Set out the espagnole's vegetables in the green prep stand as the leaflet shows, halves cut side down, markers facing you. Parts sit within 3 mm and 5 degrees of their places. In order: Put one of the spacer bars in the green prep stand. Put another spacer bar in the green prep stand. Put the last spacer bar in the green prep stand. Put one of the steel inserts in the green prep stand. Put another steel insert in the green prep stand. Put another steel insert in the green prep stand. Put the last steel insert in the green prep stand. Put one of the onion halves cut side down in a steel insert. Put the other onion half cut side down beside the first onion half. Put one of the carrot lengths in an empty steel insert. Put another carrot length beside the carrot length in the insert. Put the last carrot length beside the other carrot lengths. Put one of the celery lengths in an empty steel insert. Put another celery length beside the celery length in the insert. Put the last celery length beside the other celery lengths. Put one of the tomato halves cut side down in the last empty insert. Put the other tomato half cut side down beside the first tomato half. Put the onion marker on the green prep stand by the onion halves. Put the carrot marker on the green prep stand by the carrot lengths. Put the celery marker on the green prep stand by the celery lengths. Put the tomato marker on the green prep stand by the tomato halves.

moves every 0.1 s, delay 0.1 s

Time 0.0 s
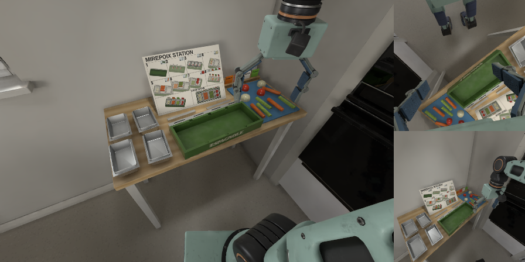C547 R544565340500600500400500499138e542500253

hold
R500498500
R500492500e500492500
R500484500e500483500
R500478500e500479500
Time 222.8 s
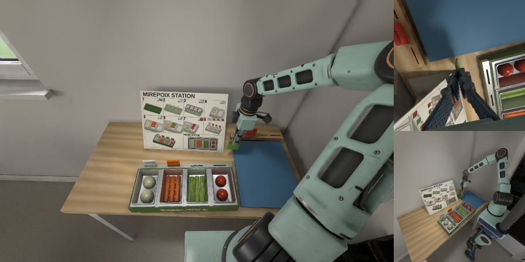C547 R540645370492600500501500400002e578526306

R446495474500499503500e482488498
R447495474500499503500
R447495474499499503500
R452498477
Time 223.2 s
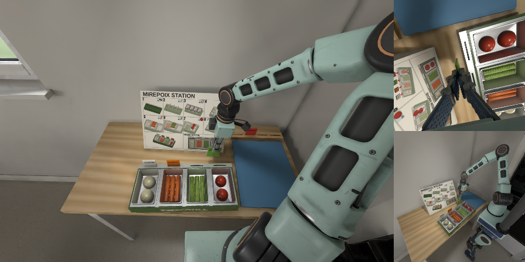C547 R516643358489599500502501400002e569519305

R460502481
R474508488
R488511494
R497508499
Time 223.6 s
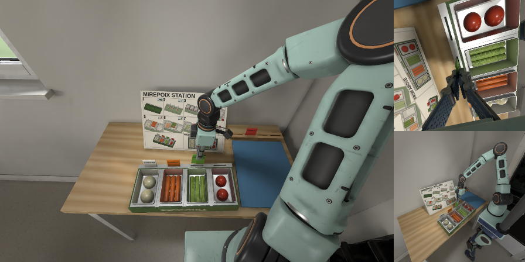C547 R501646351488599500502500400002e559517309

hold
R500500500
hold
hold
R501502500
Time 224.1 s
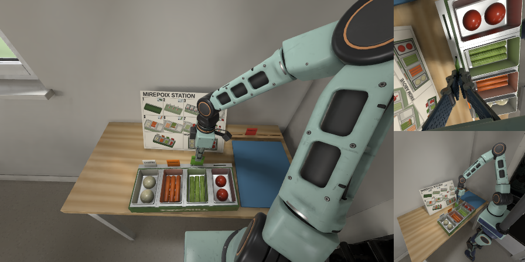C547 R501646351487599500502500400002e559518309

R501504501
R500506501
R500506500
R501504500
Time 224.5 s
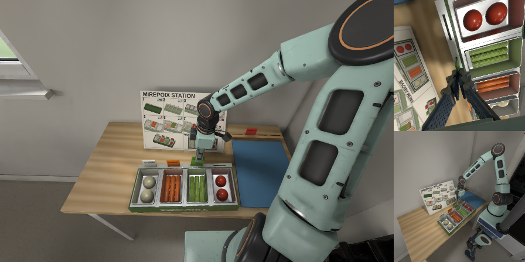C547 R501649351487599500502500400002e558519311

R502502500
R500502500500500497500
R498502499500500493500
R497503499500500491500
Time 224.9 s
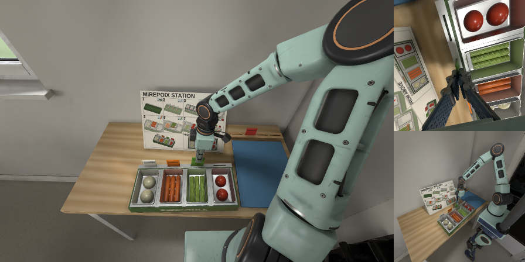C547 R501650351490600500502500400002e557519311

R497503499500500492500
R498504500500500495500
R500505500
R501506500
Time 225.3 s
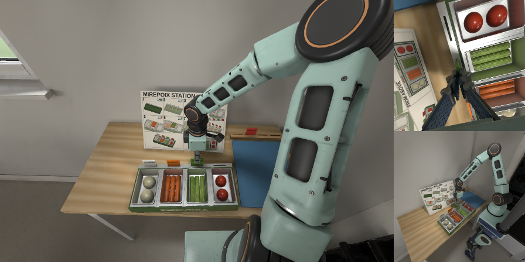C547 R500651351500600500502500400002e549518314

R501506499
R501505499
R501503500
hold
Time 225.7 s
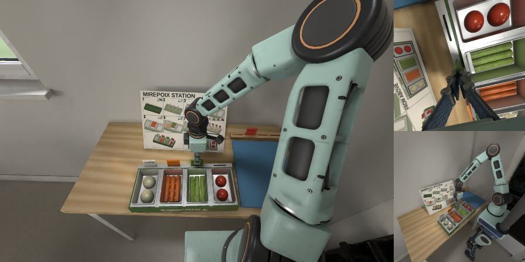C547 R500653351500600501502501400002e548519315

hold
R501501499500500500518
hold
hold
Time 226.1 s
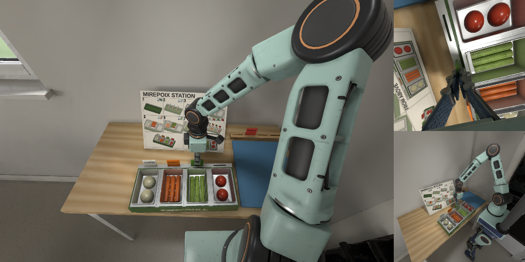C547 R500653351500600501502501400007e548519315

hold
R499499500
hold
R500497501
